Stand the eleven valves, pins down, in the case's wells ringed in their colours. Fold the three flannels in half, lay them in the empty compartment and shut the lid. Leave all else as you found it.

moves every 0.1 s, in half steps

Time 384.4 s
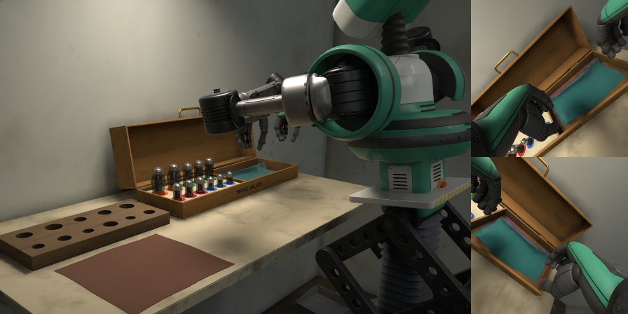C513 R551571653500600500416500554029t515525624i521568625m504568625r488569622l472571609e650490633 L520570613500600500571500429029t515475624i521432626m504432625r488431622l472429609e496534521

E508501
E531503
E563507
E598511
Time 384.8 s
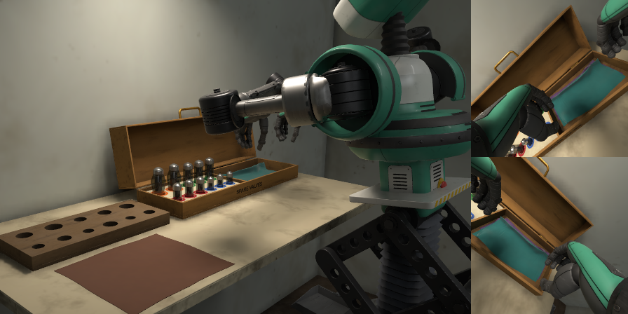C513 R551571653500600500416500554029t515525624i521568625m504568625r488569622l472571609e650490633 L520570613500600500571500429029t515475624i521432626m504432625r488431622l472429609e496534521

E626514
E642516
E646517
E636516
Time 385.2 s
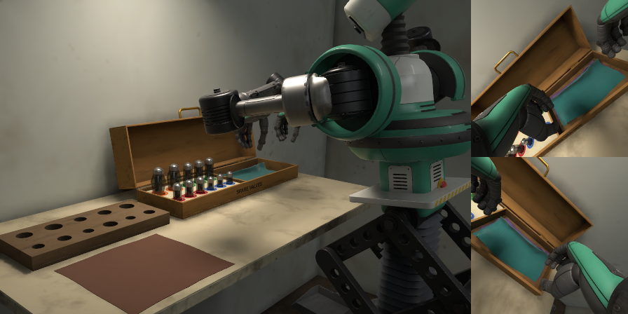C513 R551571653500600500416500554029t515525624i521568625m504568625r488569622l472571609e650490633 L520570613500600500571500429029t515475624i521432626m504432625r488431622l472429609e496534521

E613513
E579509
hold
hold
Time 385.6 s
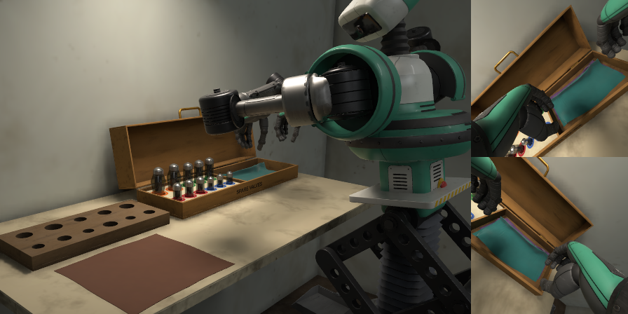C513 R551571653500600500416500554029t515525624i521568625m504568625r488569622l472571609e649490633 L520570613500600500571500429029t515475624i521432626m504432625r488431622l472429609e496534521

hold
hold
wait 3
E494499
E474497
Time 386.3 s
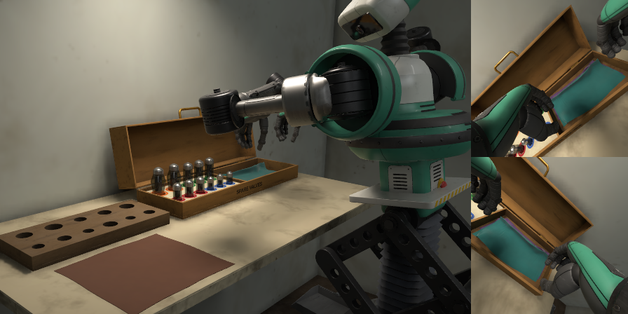C513 R551571653500600500416500554029t515525624i521568625m504568625r488569622l472571609e650490633 L520570613500600500571500429029t515475624i521432626m504432625r488431622l472429609e496534521

E443494
E409491
E379489
E360487
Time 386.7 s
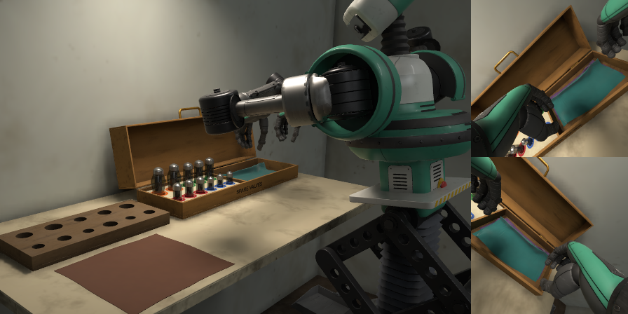C513 R551571653500600500416500554029t515525624i521568625m504568625r488569622l472571609e650490633 L520570613500600500571500429029t515475624i521432626m504432625r488431622l472429609e496534521

E354486
E362487
E382489
E413492
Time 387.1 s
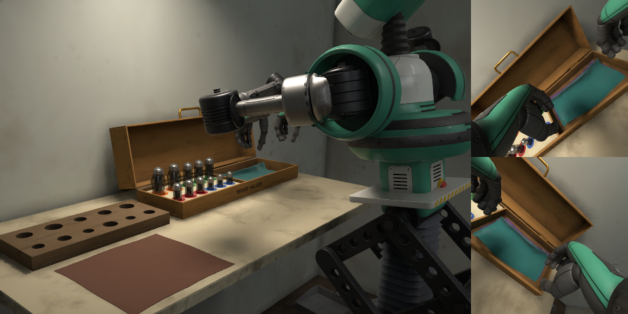C513 R551571653500600500416500554029t515525624i521568625m504568625r488569622l472571609e650490633 L520570613500600500571500429029t515475624i521432626m504432625r488431622l472429609e496534521

hold
hold
hold
hold
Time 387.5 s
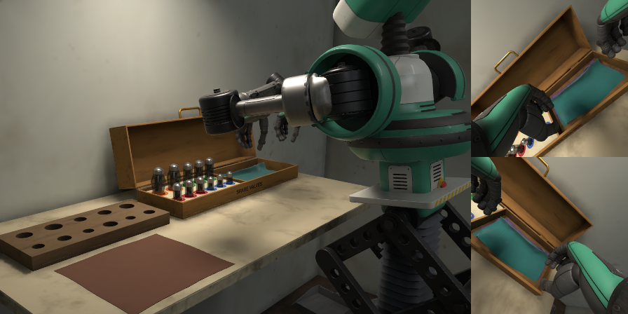C513 R551571653500600500416500554029t515525624i521568625m504568625r488569622l472571609e650490633 L520570613500600500571500429029t515475624i521432626m504432625r488431622l472429609e496534521

hold
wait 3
B500504500
B498509500
B496515500
